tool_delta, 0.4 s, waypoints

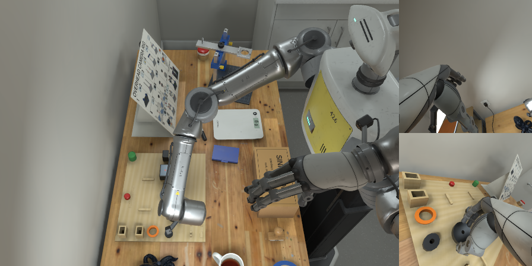R -97 1193 503, 0 100 0, -53 0 85, 45, tips 13 16 134, 26 78 135, 7 77 135, -11 44 63. L 144 571 276, -48 87 -11, 86 49 15, 104, tips 9 10 133, 25 -112 135, 6 -113 135, -11 -113 131. Base. Camera 1229, 0 81 59, 100 0 0

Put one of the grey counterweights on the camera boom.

R467539426501500500486t501515498i499491498m500493498r500502497 L501501499500500500500 B500500500
